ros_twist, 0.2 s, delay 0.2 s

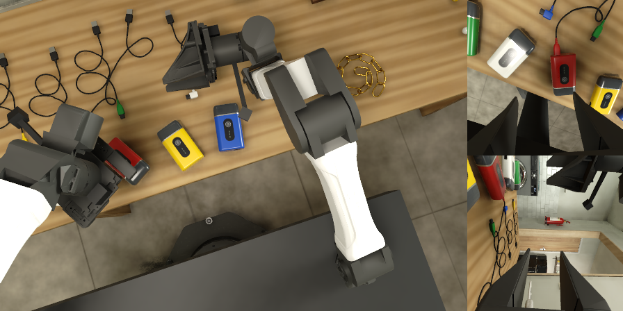R 489 -78 903, 10 99 4, 4 -4 100, 41. L 386 114 917, -1 -1 -100, 51 -86 0, 75. Camera 229 -124 1670, 12 -3 -99, -31 -95 -1

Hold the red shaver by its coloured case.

right_twist: {linear: {x: 0.000, y: 0.000, z: 0.000}, angular: {x: 0.00, y: 0.00, z: 0.00}}
right_gripper: {position: 0.041}
left_twist: {linear: {x: 0.000, y: 0.000, z: 0.000}, angular: {x: 0.00, y: 0.00, z: 0.00}}
left_gripper: {position: 0.075}
